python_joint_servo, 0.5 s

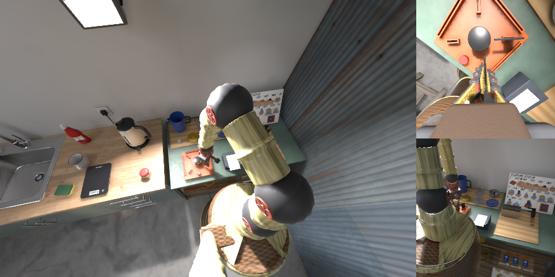R joints -25 10 50 108 -2 12 -24, 378 157 969, -1 -1 -100, 77 -64 0, 3. Torso joints 420. Base. Camera 44 188 1895, 50 -6 -87, -11 -99 0
arm.servo_j([-0.428, 0.182, 0.876, 1.881, -0.041, 0.211, -0.413])
arm.gripper.move(0.003)
torso.move(0.420)
base.move(0.000, 0.000, 0.000)

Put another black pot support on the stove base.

arm.servo_j([-0.427, 0.211, 0.860, 1.889, -0.038, 0.188, -0.418])
arm.gripper.move(0.000)
